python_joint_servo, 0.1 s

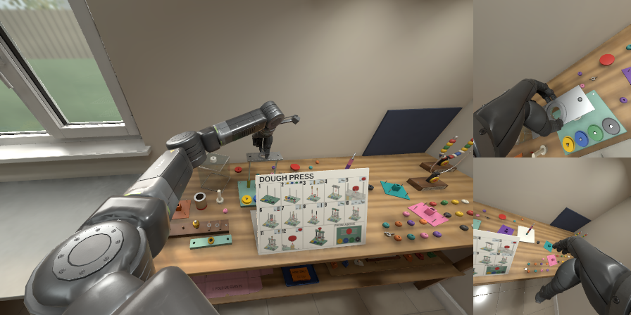R joints 114 31 -77 66 -95 86 -158, 587 -176 497, 0 0 -100, 96 26 0, 96, tips 15 -12 123, 21 106 124, 4 106 125, -13 107 122, -28 104 102. L joints 81 41 -68 71 52 -93 71, 604 344 225, -11 -14 -98, -67 -72 18, 43, tips 15 -16 124, 24 -74 125, 7 -75 125, -10 -43 56, -22 -42 51. Torso joints 355. Base. Head 40 36. Camera 64 57 643, 61 52 -60, 64 -77 -1
right.servo_j([1.985, 0.534, -1.339, 1.157, -1.664, 1.510, -2.762])
right.gripper.move(0.096)
right.move_thumb(0.015, -0.012, 0.123)
right.move_index(0.021, 0.106, 0.124)
right.move_middle(0.004, 0.106, 0.125)
right.move_ring(-0.013, 0.107, 0.122)
right.move_little(-0.028, 0.104, 0.102)
left.servo_j([1.406, 0.718, -1.194, 1.243, 0.913, -1.620, 1.242])
left.gripper.move(0.043)
left.move_thumb(0.015, -0.016, 0.124)
left.move_index(0.024, -0.074, 0.125)
left.move_middle(0.007, -0.075, 0.125)
left.move_ring(-0.010, -0.043, 0.056)
left.move_little(-0.022, -0.042, 0.051)
torso.move(0.355)
base.move(0.000, 0.000, 0.000)
head.move(0.697, 0.630)

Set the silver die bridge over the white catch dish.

right.servo_j([1.985, 0.534, -1.339, 1.158, -1.664, 1.510, -2.762])
left.servo_j([1.397, 0.720, -1.194, 1.248, 0.910, -1.615, 1.247])
left.gripper.move(0.028)
left.move_thumb(0.019, -0.045, 0.117)
left.move_index(0.023, -0.061, 0.123)
left.move_middle(0.006, -0.061, 0.121)
left.move_ring(-0.011, -0.043, 0.056)
head.move(0.696, 0.629)
